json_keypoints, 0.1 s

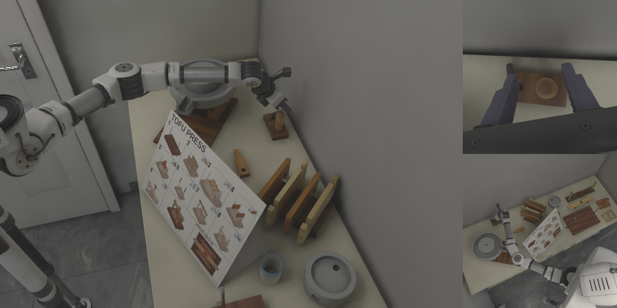R 1013 -167 138, 59 -14 -80, -23 -97 0, 50. Base. Camera 206 -776 1020, 45 48 -75, 73 -68 0
{"arm": {"points": [942.7, -150.1, 233.4, 1021.2, -132.5, 137.7, 1005.0, -200.8, 137.6]}, "base": [0.0, 0.0, 0.000]}

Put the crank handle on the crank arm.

{"arm": {"points": [942.4, -150.6, 231.4, 1020.9, -133.0, 135.8, 1004.7, -201.3, 135.7]}}
